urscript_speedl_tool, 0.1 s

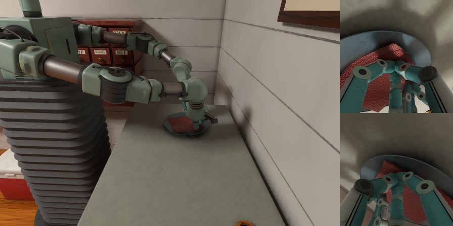R 129 464 759, 14 90 42, -96 23 -17, 0, tips 0 -5 146, 5 3 149, -4 4 148. L 118 467 843, 24 93 -29, 96 -17 24, 0, tips 0 4 146, 5 -5 145, -6 -5 146. Camera 500, 0 47 88, 100 -1 0

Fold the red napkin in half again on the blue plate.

speedl(in_tool([0.003, 0.003, 0.007, 0.00, 0.00, 0.00]), a=5) # right
rq_move(168) # right
set_thumb([0.000, 0.000, 0.000]) # right
set_index([0.000, 0.000, 0.000]) # right
set_middle([0.000, 0.000, 0.000]) # right
speedl(in_tool([0.000, 0.000, 0.000, 0.00, 0.00, 0.00]), a=5) # left
rq_move(190) # left
set_thumb([0.000, 0.000, 0.000]) # left
set_index([0.000, 0.000, 0.000]) # left
set_middle([0.000, 0.000, 0.000]) # left
